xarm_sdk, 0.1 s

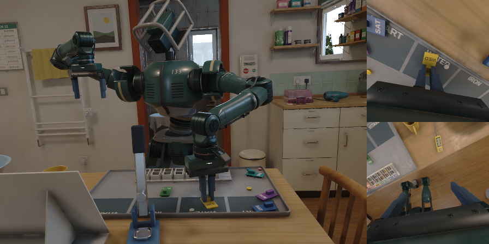R 352 -224 1111, 0 0 -100, 0 -100 0, 110. L 561 280 837, 0 0 -100, 53 -85 0, 11. Base. Camera 1239 435 1191, -94 -30 -19, -29 95 -5
right.set_servo_cartesian([351.6, -223.7, 1111.3, -180.0, 0.0, 0.0])
right.set_gripper_position(850)
left.set_servo_cartesian([561.5, 280.3, 837.4, -179.9, -0.1, 31.7])
left.set_gripper_position(84)
base.move(0.0, 0.0, 0.0)

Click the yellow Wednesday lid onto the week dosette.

right.set_servo_cartesian([351.4, -223.7, 1111.4, -180.0, 0.0, 0.0])
left.set_servo_cartesian([542.7, 269.7, 856.4, -179.9, -0.1, 49.2])
left.set_gripper_position(0)
base.move(-0.2, 0.1, 0.0)
